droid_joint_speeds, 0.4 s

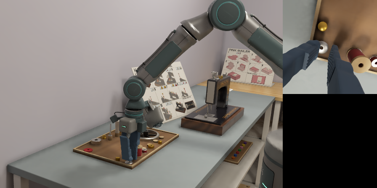R joints -3 48 91 1 41 -154, 636 33 28, 0 1 -100, -40 -92 -1, 20. Torso joints 167. Base. Camera 498 1157 521, 10 -97 -23, -99 -11 5

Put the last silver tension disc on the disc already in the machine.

[0.00, 0.04, 0.00, 0.00, -0.04, 0.00, 0.78, 0.000, 0.000, 0.000, 0.000]
